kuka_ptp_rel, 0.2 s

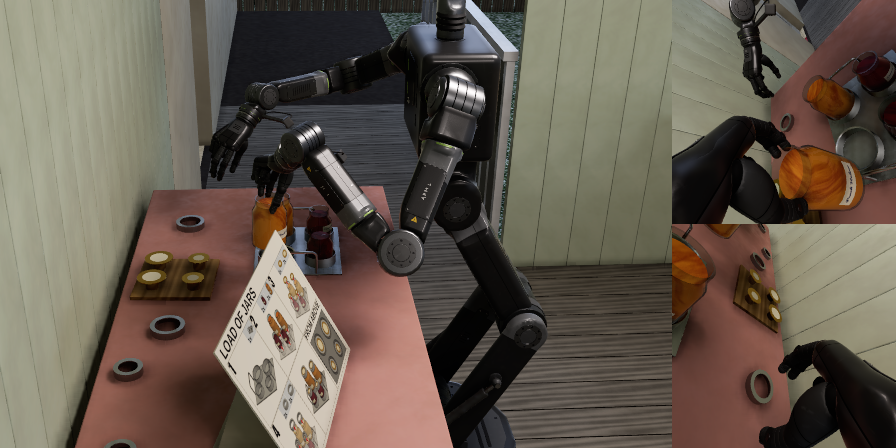R joints 45 52 -54 97 74 -42 -36, 523 -199 133, 34 1 -94, 43 89 17, 66, tips 15 6 125, 24 87 126, 6 88 126, -10 40 66, -22 39 59. L joints 21 27 -14 126 56 -88 -38, 403 131 202, 32 -2 -95, -25 96 -10, 58, tips 16 -10 125, 24 -83 126, 7 -82 125, -10 -41 56, -22 -42 51. Torso joints 392. Base. Camera 354 1930 1026, -5 -90 -44, -100 5 1

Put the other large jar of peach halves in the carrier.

R: PTP_REL {A1 -0.03, A2 0.01, A3 -0.01, A4 0.03, A5 -0.05, A6 0.03, A7 0.03}
R: GRIP(66.3)
L: PTP_REL {A1 2.63, A2 -4.03, A3 -6.27, A4 -1.99, A5 -1.71, A6 -0.18, A7 -1.52}
L: GRIP(42.5)
